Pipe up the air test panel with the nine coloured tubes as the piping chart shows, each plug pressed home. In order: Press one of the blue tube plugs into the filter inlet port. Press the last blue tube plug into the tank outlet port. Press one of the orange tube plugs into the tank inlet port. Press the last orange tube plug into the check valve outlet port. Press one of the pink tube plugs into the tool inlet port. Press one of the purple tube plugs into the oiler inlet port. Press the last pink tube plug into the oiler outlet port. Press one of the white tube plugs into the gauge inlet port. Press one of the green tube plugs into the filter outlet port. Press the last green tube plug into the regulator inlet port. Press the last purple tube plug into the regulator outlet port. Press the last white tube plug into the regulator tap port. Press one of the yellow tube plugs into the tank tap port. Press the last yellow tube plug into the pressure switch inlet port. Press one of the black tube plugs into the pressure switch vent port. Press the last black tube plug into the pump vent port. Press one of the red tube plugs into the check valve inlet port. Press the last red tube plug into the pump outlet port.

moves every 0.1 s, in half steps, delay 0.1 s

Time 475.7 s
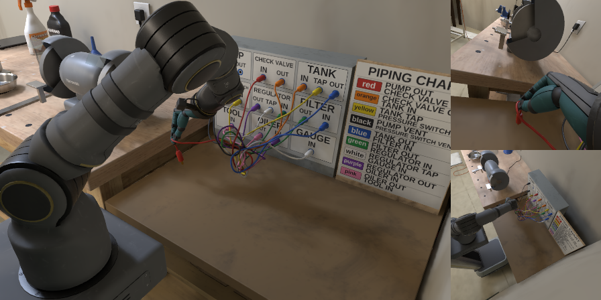C530 R465606443462592489458494590000t513534605i514543605m506538553e484528359

R475526516516502492500
R475528513516502492500
R479530511515502493500
R485530507513502494500
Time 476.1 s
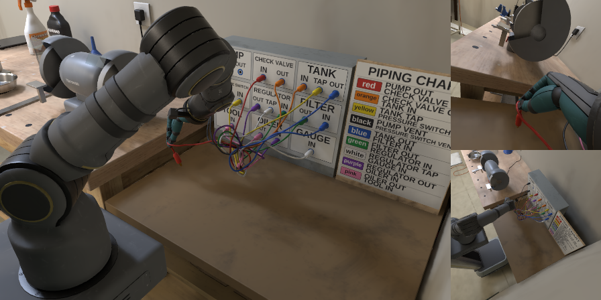C530 R461611446466594497458488590000t513534605i514543605m506538553e485531358

R492530503511502495500
R496530498510502494500
R504528491510502494500
R509526485510502494500
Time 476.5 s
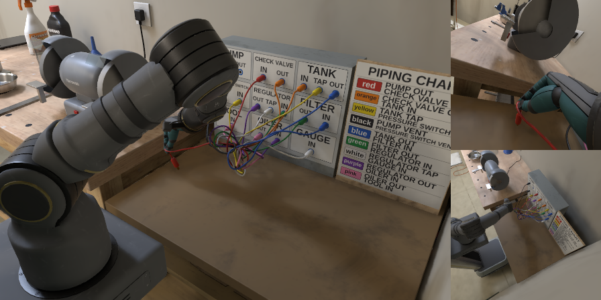C530 R459615447469595503458484589000t513534605i514543605m506538553e488533357

R515524479511502495500
R517524478511502495500
R518524477510502496500
R520524476508502495500
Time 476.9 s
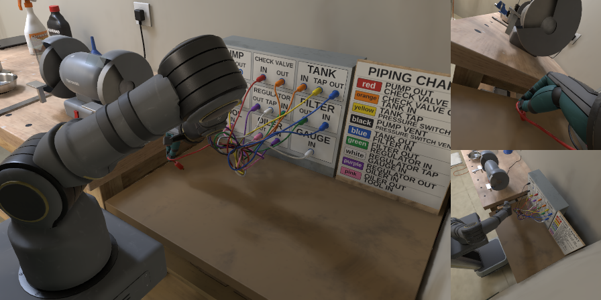C530 R462620443472596510459479588000t513534605i514543605m506538553e491538351

R520524476507502496500
R520524476507500496500
R519524478505500497500
R518522479505502497500
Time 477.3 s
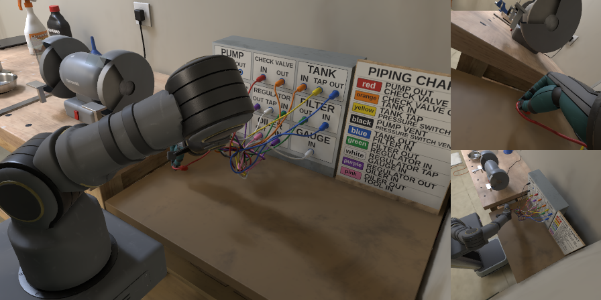C530 R465624440475596515459476588000t513534605i514543605m506538553e493542346

R515518483
R512514485503502498500
hold
hold
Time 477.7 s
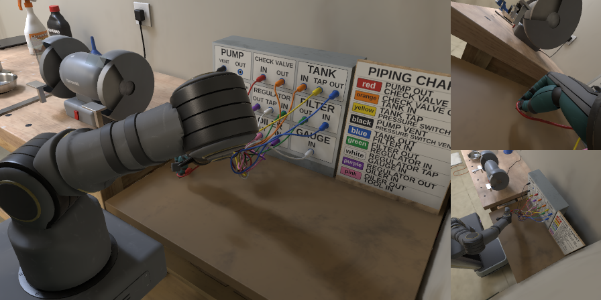C530 R468627437476596517459474588000t513534605i514543605m506538553e494545343

hold
hold
hold
hold
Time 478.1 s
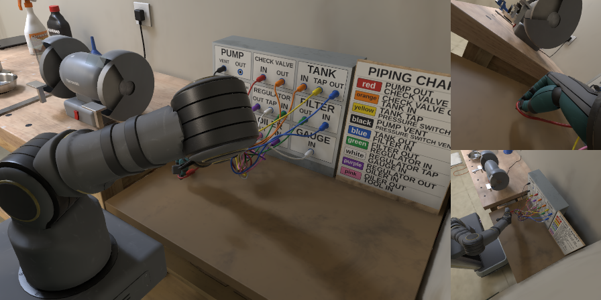C530 R468628436477596517459474588000t513534605i514543605m506538553e494545343

hold
hold
hold
hold
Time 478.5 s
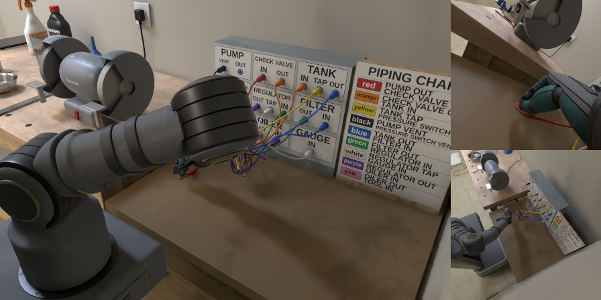C530 R468628437477596517459474588000t513534605i514543605m506538553e494545343

Rt501513495i502488495m500500501
Rt500502498i500499499m500499504
Rt499490499i497515501m500499507
Rt498486499i495519501m500501506
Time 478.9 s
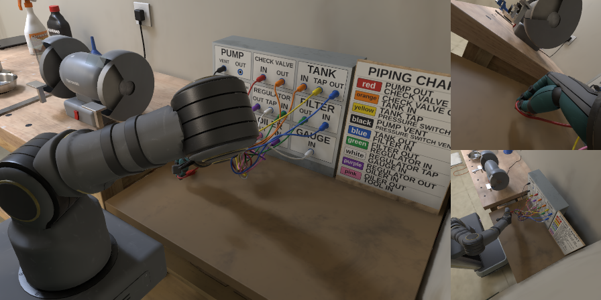C530 R468628437477596517459474588000t514533605i518541605m506537554e494545343

Rt500485499i496519499m500500505
Rt500488499i498509499m500500504
Rt501492499i499502499
Ri500499500
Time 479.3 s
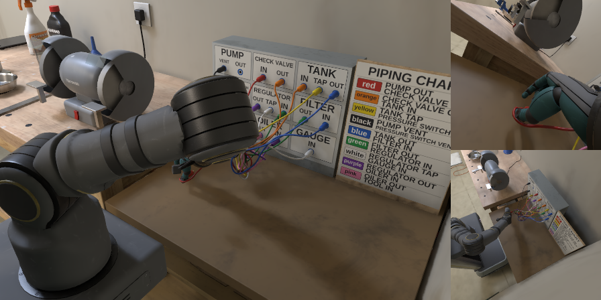C530 R468628437477596517459474588019t512517604i512561605m506537562e494545343

hold
Rt501500500
Rt501501500
Rt501502500
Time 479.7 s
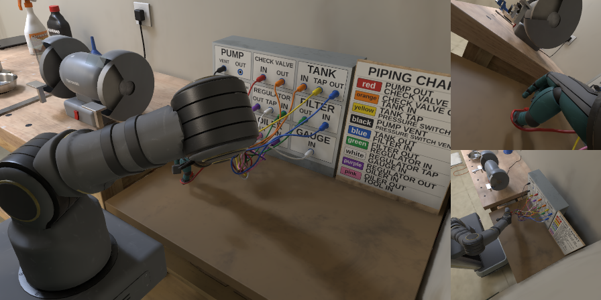C530 R468628437477596517459474588022t512514604i513560605m506537562e494545343

R501496502t501503500
R501490502498498501500t501503501
R501480502495498503500t501503501
R504470502492498505500t501503501
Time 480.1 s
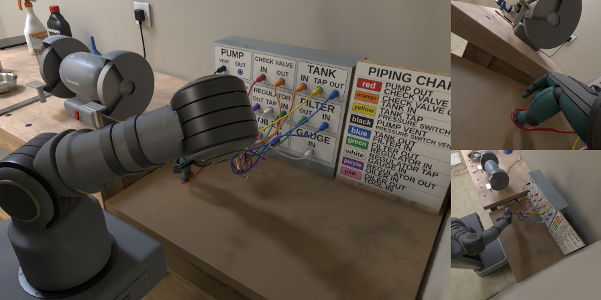C530 R468627437476596517459474587019t513517604i513560605m506537562e493543344

R505458504485498507500
R503450505482498509500t500502500
R503442505479500511500t499500500
R502436506478502514500
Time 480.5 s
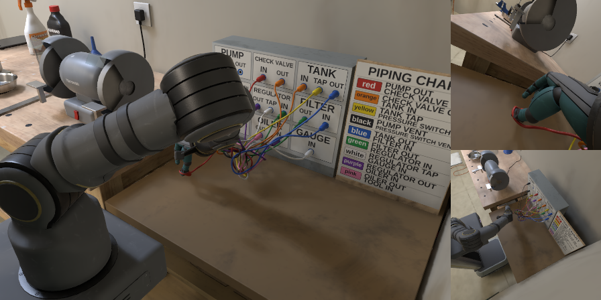C530 R468620437472596508459480589017t514519605i513560605m506537562e489536347

R503440505477502512500
R500452504481502512500
R501468502488500507500
R501484502
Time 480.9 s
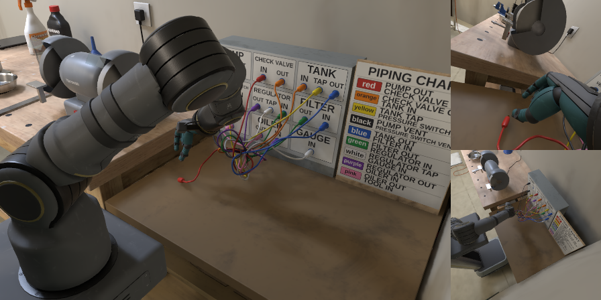C530 R468610437466594497461488591017t513519605i513560605m506537562e485529350

R501494502498500501500
hold
hold
hold
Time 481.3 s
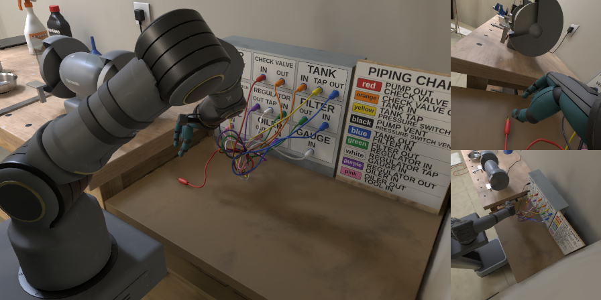C530 R468609438465594496461489591017t513519605i513560605m506537562e485529351

hold
hold
hold
R502504499498510504500
R503508498496522509500
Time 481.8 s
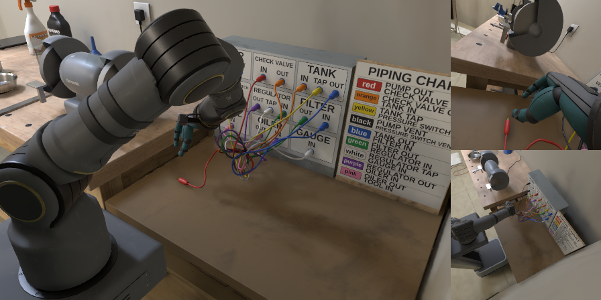C530 R468609438464593496462489592017t513519605i513560605m506537562e485529351

R507516496495540518500
R508522495493556523500
R510526494497566528500
R509528492499572532500
